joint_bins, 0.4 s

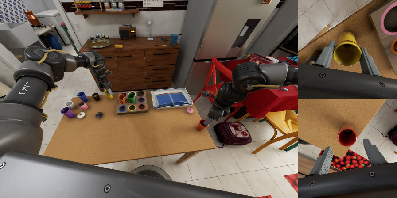R joints 110 39 -122 119 -66 4 -73, 458 -277 138, 0 0 -100, 87 -49 0, 66. L joints 94 33 -124 58 -64 20 89, 629 420 67, 0 0 -100, -49 -87 1, 51. Torso joints 741. Base. Camera 127 12 633, 64 10 -76, 15 -99 0

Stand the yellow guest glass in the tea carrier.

128 128 128 128 128 128 128 153 145 130 131 134 111 132 125 104 128 128 128 128
